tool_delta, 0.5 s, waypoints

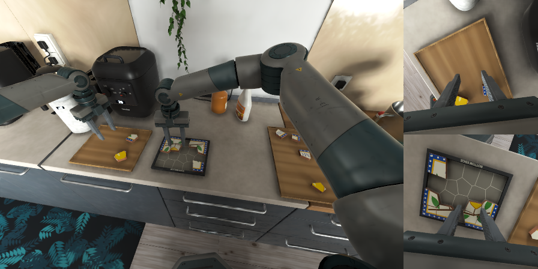R -112 537 460, 0 100 0, -100 0 3, 50. L -432 514 504, 0 100 0, 42 0 91, 56. Base. Head -6 46. Camera 586, 0 72 69, 100 0 0

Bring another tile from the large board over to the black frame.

R503315477500500504506 L499500500 B500500500 E501500
